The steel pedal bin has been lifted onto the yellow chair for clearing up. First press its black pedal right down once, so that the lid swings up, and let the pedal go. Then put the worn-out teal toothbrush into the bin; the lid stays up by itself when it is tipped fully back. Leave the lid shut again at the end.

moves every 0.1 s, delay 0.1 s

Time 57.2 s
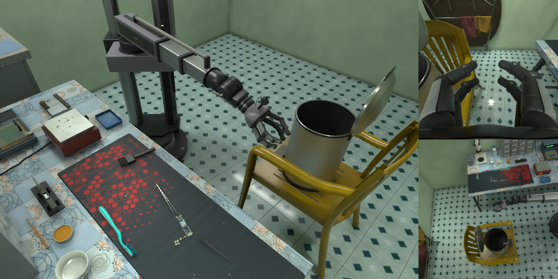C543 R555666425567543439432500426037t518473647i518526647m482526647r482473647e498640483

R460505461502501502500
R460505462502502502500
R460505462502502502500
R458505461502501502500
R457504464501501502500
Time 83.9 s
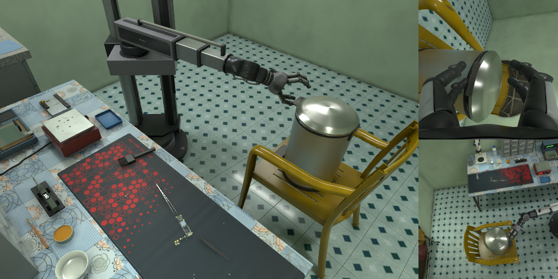C543 R596671508591542499542409497077t518453647i518546647m482546647r482454647e520645523

R500505501
R501505501499500502500
R501504501498500502500
R501504500498499502500
R501505500499499502500r500501500
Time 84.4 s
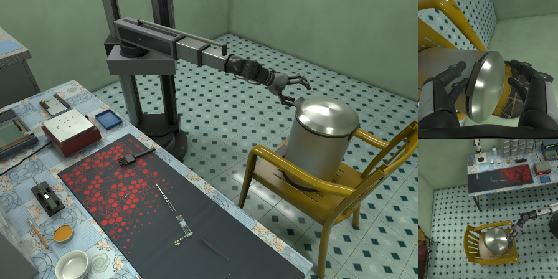C543 R596673508589546498546411499077t518453647i518546647m482546647r482455647e521645524

R502505500499500503500r500499500
R502505501499500503500
R502504501
R501503500500499501500r500499500
hold
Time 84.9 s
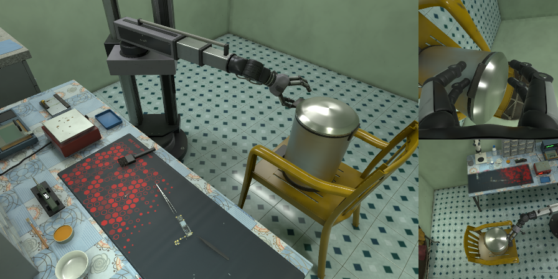C543 R597675508587549498549413501077t518453647i518546647m482546647r482454647e523645523

hold
hold
R488500500t500494500i500506500m500506500r500494500
R474500501t500489500i500512500m500512500r500488500
R462500501t500483500i500517500m500516500r500483500
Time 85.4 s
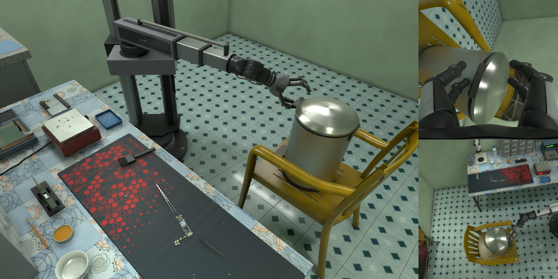C543 R593675508587549499549413501082t518451647i518549647m482549647r482452647e518645524

R456500500t500485500i500518500m500518500r500481500
R454500500t500485500i500518499m500518500r500482500
R457500501t500491500
R463501501t500494500
R472501500t500495499r500499500
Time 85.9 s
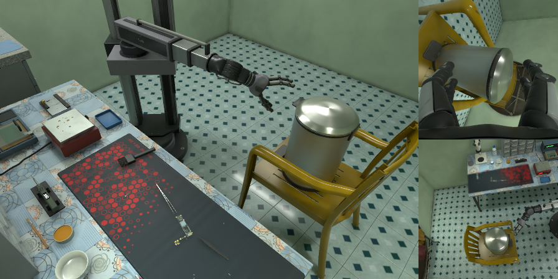C543 R571675509587549499549413501126t518429647i518574646m482574647r482426647e497645526

R485501500t500498500
Rt500499500
hold
hold
hold
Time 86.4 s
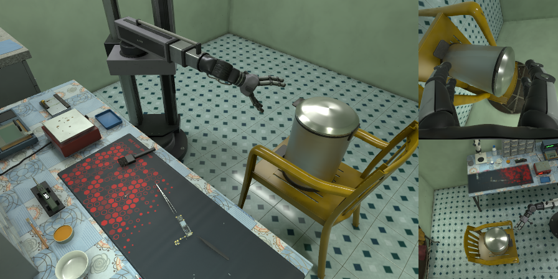C543 R565675509587549499549413501126t518426647i518574646m482574647r482426647e493645526

hold
hold
hold
hold
hold
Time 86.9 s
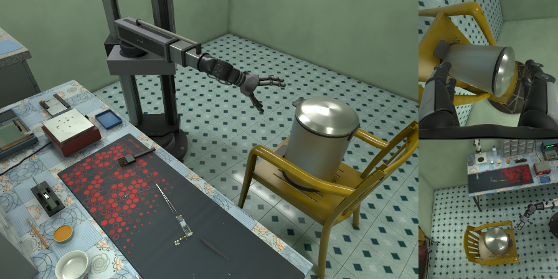C543 R565675509587549499549413501126t518426647i518574646m482574647r482426647e494645526

done
